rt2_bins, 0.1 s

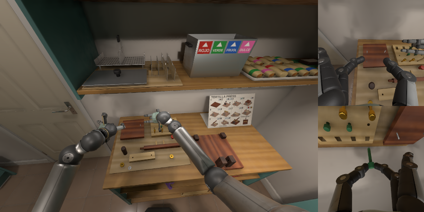R 704 35 187, 67 24 -70, -29 96 6, 8, tips 0 -13 144, 23 84 143, 0 13 146, -23 78 145. L 557 275 274, 82 0 -58, 1 -100 0, 45, tips 0 40 145, 23 -101 130, 0 -23 147, -23 -101 130. Base. Head 0 41. Camera 139 10 797, 75 0 -66, 0 -100 1

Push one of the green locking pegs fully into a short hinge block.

0 128 127 128 128 128 128 255 128 128 128 128 128 128 128 128 128 128 128 128 128 127 128 128 128 128 204 128 125 128 128 128 128 128 128 128 128 128 128 127 114 128 128 128
